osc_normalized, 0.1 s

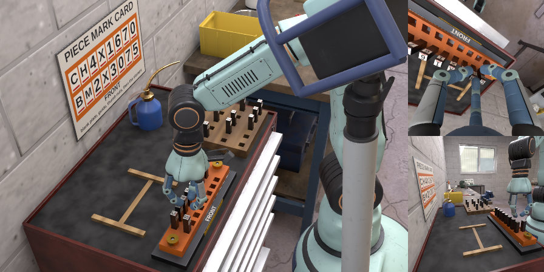R 301 161 115, 0 6 -100, -4 100 6, 18, tips 0 -15 146, 16 8 146, -16 8 146. Base. Camera -55 838 933, 32 -70 -64, -92 -40 -2

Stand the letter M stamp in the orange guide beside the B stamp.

[0.045, -0.140, 0.003, 0.000, 0.000, 0.000, 0.72, 0.000, 0.000, 0.000, 0.000, 0.000, 0.000, 0.000, 0.000, 0.000, 0.000, 0.000, 0.000]
